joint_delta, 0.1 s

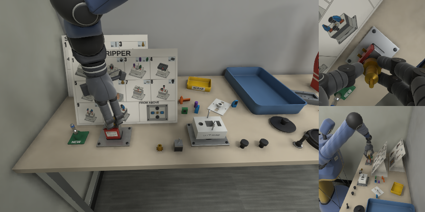R joints 138 8 -113 122 -51 32 -7, 523 118 100, 0 0 -100, -85 -53 0, 20, tips 0 -25 175, 15 18 177, -15 17 177. Torso joints 455. Camera 140 -12 462, 77 -8 -64, -11 -99 0

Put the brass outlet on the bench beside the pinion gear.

R515495485501522504270485t500520492i500484494m500485494
